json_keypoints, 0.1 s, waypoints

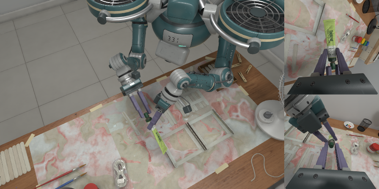R 447 -47 918, 53 63 -57, 80 -60 7, 23. L 474 -10 889, 47 -29 -83, 82 -21 53, 29. Camera 829 73 1670, -52 -18 -84, -30 96 -2
{"right": {"points": [383.5, -123.1, 986.3, 429.8, -34.5, 916.6, 463.8, -60.2, 919.6]}, "left": {"points": [418.0, 25.2, 988.7, 494.1, -14.7, 901.5, 454.3, -4.5, 875.6]}}

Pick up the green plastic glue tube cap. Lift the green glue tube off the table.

{"right": {"points": [383.1, -123.8, 987.0, 427.6, -40.0, 910.5, 464.1, -56.0, 926.1]}, "left": {"points": [417.7, 24.7, 988.9, 492.8, -14.9, 901.0, 455.0, -5.1, 876.4]}}
